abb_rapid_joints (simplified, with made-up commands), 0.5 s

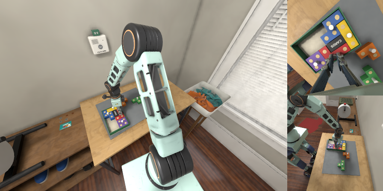R joints 4 37 21 111 -21 36 -48, 475 104 66, 0 0 -100, 98 -19 0, 14. Torso joints 365. Base. Camera -6 104 703, 65 -27 -71, -39 -92 0
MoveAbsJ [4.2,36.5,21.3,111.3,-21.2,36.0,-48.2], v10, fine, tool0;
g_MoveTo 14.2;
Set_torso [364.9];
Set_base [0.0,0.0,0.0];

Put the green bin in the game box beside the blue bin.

MoveAbsJ [4.2,36.6,21.3,111.3,-21.2,35.8,-48.1], v10, fine, tool0;
g_MoveTo 26.4;
Set_base [-0.2,0.1,0.0];
